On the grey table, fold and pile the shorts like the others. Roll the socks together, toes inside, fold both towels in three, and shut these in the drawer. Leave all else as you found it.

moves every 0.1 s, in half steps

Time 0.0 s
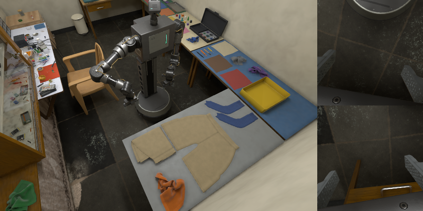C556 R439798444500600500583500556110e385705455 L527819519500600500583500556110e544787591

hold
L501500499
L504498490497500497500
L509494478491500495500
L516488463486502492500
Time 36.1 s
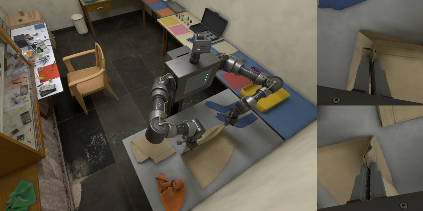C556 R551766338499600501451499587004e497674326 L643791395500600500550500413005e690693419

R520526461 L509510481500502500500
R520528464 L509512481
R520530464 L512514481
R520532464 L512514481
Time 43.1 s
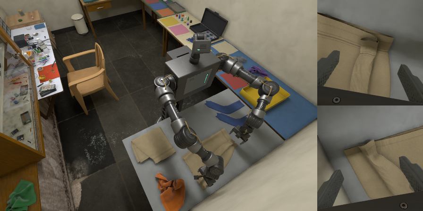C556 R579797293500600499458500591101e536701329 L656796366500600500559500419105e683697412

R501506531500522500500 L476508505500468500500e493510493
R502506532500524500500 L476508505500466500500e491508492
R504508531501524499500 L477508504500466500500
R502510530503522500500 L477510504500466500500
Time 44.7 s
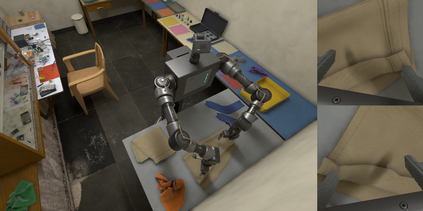C556 R581805314500600500523500597110e529709327 L640806368500600500600500499110e677710409

R504514523500524500500 L483514501500466500500e491514497
R504514523500526500500 L484514502500466500500e490514496
R504514523500526500500 L484514502500468500500
R503514520500524500500 L486516500500468500500
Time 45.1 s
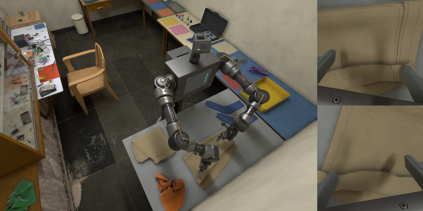C556 R582808319500600500540500592110e528712328 L637808368500600500597500523110e675713408

R503516520500524500500 L484516499500466500500
R503516520500524500500 L486516500500466500500
R503516520500524500500 L486516500500468500500
R503516520500524500500 L486514500500468500500
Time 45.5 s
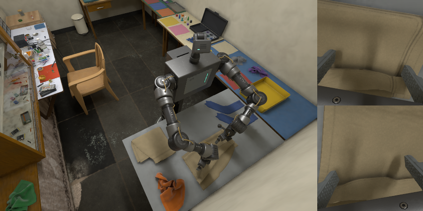C556 R582812323500600500555500584110e528716329 L634812368500600501589500545110e673718408

R503514517500520500500 L489512500500474500500
R502510510500514500500 L492510500500480500500
R502506504500508500500
hold
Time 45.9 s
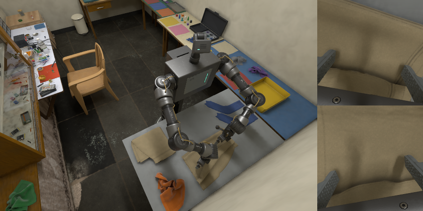C556 R583813324500600500562500578110e528718330 L633813368500600501583500555110e671720407

L500500500
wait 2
R501504499 L500504500
R504510496 L501510499
R507516493 L503516497497500500500
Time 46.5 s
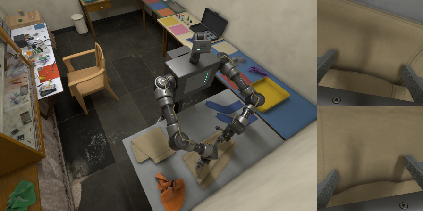C556 R583815324500600500562500578110e529719330 L633815368500600501583500555110e671721408

R510520490 L504518496
R511518488 L505518494
R511516488499502499500 L507514490
R512510487 L505510489
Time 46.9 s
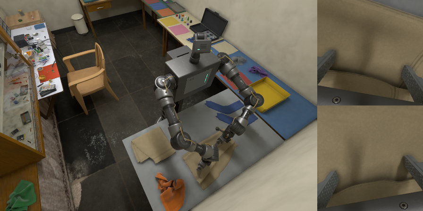C556 R585818322500600500562500578110e532721332 L634818367500600499583501555110e671723408

R512506484 L508506488
R514502483 L511504486
R516500483 L514502483
R518500481 L514500480
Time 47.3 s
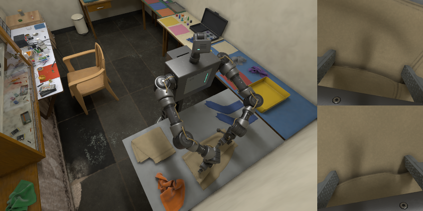C556 R589819318500600500563500578110e536722333 L636819363500600500583501555110e669723407

R516500480 L514500480
R515498481499502499500 L514498480499500499500
R514494483494504497500 L512494481494500497500e500488494
R514488485493506496500 L512488481494500497500
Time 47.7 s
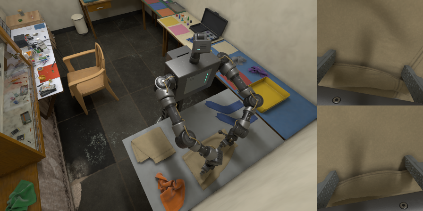C556 R592818314501600498564501577110e540721334 L639818359501600498583501555110e668722406

R514484485491506495500e498486493 L511482483494500497500
R514484483491508495500 L511484483494500497500
R514484483491508495500 L512486481493500496500
R514486483491508495500 L512488481493500496500
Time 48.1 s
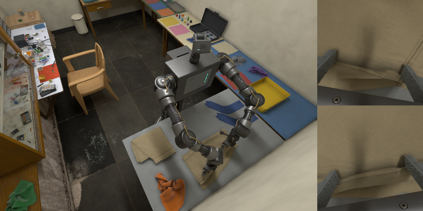C556 R595815311505600492568502573110e539719333 L641815356503600493583501555110e669720406

R514488483493508496500 L512488481493500496500
R511492486494508497500 L509492484
R510494490496506496500 L508494488497500497500
L504498493
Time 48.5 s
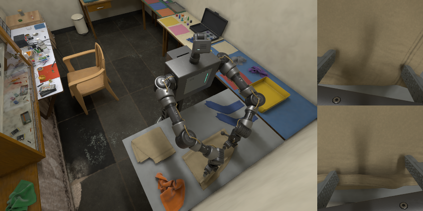C556 R597814309507599488571503570110e540718333 L643814353505599491583501555110e669718405

hold
R500500500
hold
hold
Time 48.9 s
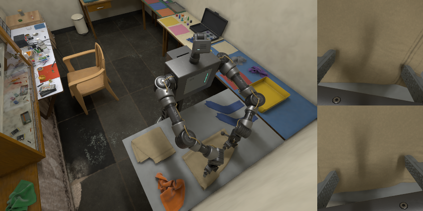C556 R597813308507599488572503570110e539718333 L643814353505599490583501555110e669718405

hold
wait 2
R501494501499492501460 L497494503500508500460
R503488500497484503460 L496488504500516500460
R503480500496476504460 L492480506501526499460
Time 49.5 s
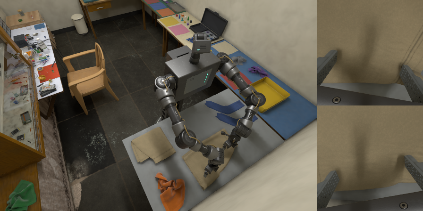C556 R597813308507599487568504573103e540718333 L643813353505599490586501551097e670717405

R504474501496468504463 L489474506503534497469
R506472500496464504500 L486472506501538496500
R504474498496464504500 L485474508501540496500e500470492
R506474500494464503500 L486474506503540497500
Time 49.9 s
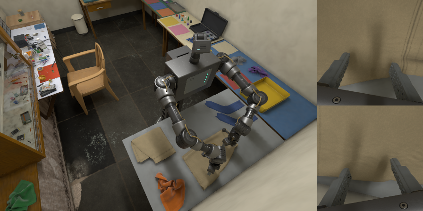C556 R598807308507599486549509587066e540713332 L640808354505599490596498528066e670713404

R506476503493464504500 L483476506503540497500
R506476500495464506500 L483478506504538496500
R507478501495464506500 L482478508504540496500
R507480501496464504500e506474497 L483478506503540497500
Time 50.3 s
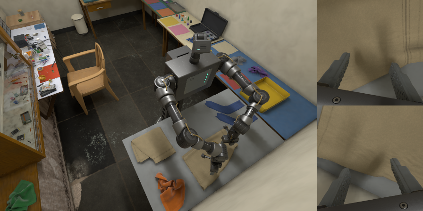C556 R599803308508598484525514596066e540708331 L637803355505599491600495500066e669708403

R507482501496464504500e504472498 L482482508503540497500
R508484500496464504500 L480484506501538496500
R510486501493464504500 L480486506501538496500
R507490501493464504500 L480490506503538497500
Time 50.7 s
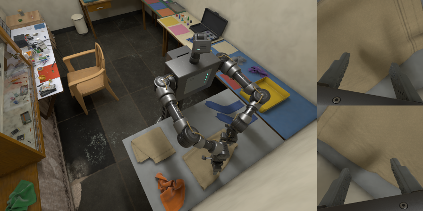C556 R601800309509598483500517598066e541704331 L633800357505599491596493473066e668704401

R507490501493464504500 L479492505503540497500
R507494501495464506500 L479492505503540497500e486480489
R510494501496464507500 L476494508503538497500
R510494501496466507500 L475494506503538497500
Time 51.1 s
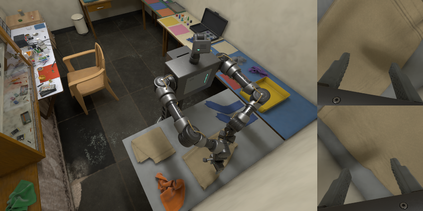C556 R603798309510598481474521594066e543701331 L629798358504600491585492448066e666701399

R510494501495466506500 L472494507503538497500
R510496504495466506500 L472496507501538496500
R511496502495464506500 L472496507501540496500
R511496502495464506500e514486505 L470496505503540497500
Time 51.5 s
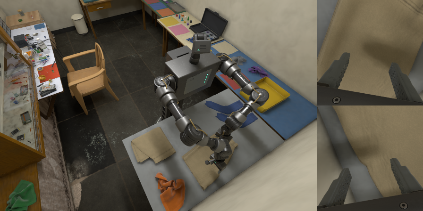C556 R604797309510597480454522586066e545699332 L624797359505600491570491429066e662699397

R513496501495464506500e516484507 L469496507503540497500
R511496502493466507500e517484508 L468496505503538497500
R511496502493466507500 L468496505503538497500
R511496502495466506500 L469496504503538497500
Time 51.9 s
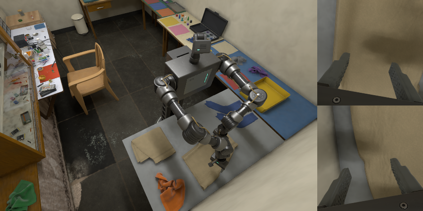C556 R607797310511597478431523569066e548696334 L617796360505600492544491411066e657697395

R513496501495464506500 L469498504503540497500
R513498504496464507500 L470498505503540497500e473488488
R513498504496464507500 L470498505501538499500e474484489
R513498504495464506500 L473498502501538499500e476484488
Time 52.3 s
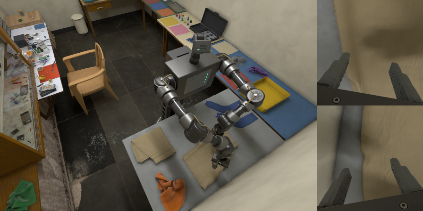C556 R610796310512597478415521549066e551695335 L611796361504600493518492402066e652695393

R510500504493466507500 L473500502503540497500e474494489
R510502504495466506500e504506501 L476500502501540496500e474496492
R511500502496466507500e506508503 L476500502501540496500e476492491
R511504502496466507500 L477504501503538497500
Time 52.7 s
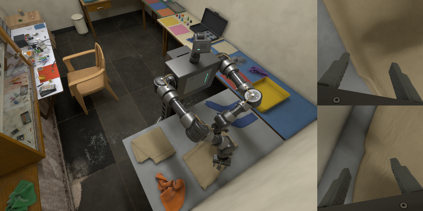C556 R612796311513597477406519529066e552695336 L606796361505600493494493400066e647693391

R511506505496466507500 L475508501503538497500
R511508505496468507500e509512505 L477508501501538499500
R510510504495468509500e509518505 L477510501500540497500e481512494
R510514504495468509500e510518507 L480512501500540497500e484520496
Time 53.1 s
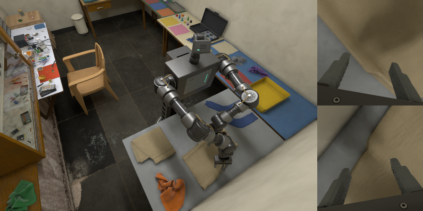C556 R614798312513597478401514503066e555697337 L601798361505600493464495407066e642694390

R513514504496466507500e510518507 L479514499503540497500e483520498
R511518505496466507500 L480518501503538497500e481522496
R511518505496468507500 L480518498501538499500e484528496
R510518504496468507500 L480520501500538497500e492532500
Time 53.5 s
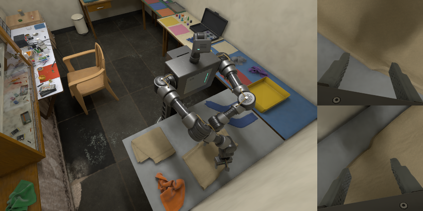C556 R616801312513597478403508479066e557700339 L597801361505600493440497420066e639698389

R510520504496466507500e509522508 L482520499500540497500e489534498
R511520505495466509500e509524508 L482520499501540496500e480524501
R511522505496468507500e510526510 L481522496503538497500e479524499
R509516503496474504500e509518508 L484518499501530499500e490522499
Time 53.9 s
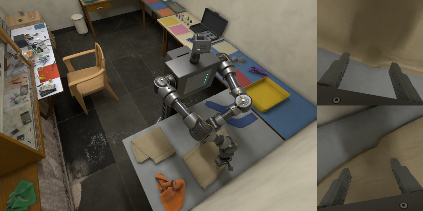C556 R619805313513597478410502457066e560704342 L593805360505600493420499440066e636704389

R506514503496480504500e506514505 L490512499501522499500e490520502
L494506500499512499500e494514500
hold
L500500500
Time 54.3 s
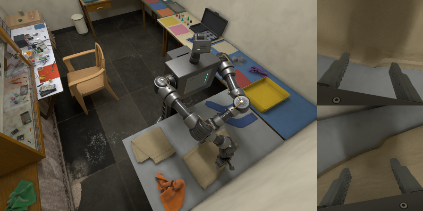C556 R619807314513597477414499449066e561706342 L592807360505600492414500449066e635707389

L500500500500500500500
hold
R500504500 L500504500
R499510499 L501510499
R499518499 L503518497
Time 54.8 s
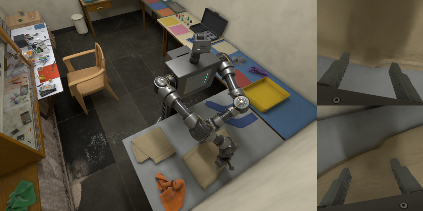C556 R619808313513596477414499449066e561707343 L592808360505600492414500449066e635707389

R500526497 L504526496501502501500e503532506
R498532496 L504532496e502542507
R498532496501502499500e497538506 L504534496500502500500
R497528497e496536504 L501530496
